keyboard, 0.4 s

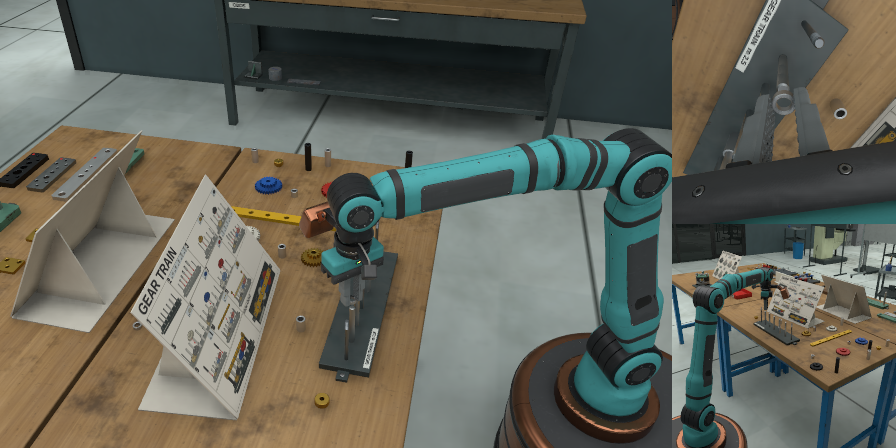R 31 827 867, 0 100 0, -85 0 -52, 18. Base. Camera 1818, 0 60 80, 100 0 0

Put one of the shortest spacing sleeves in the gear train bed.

> d1 f7 x10
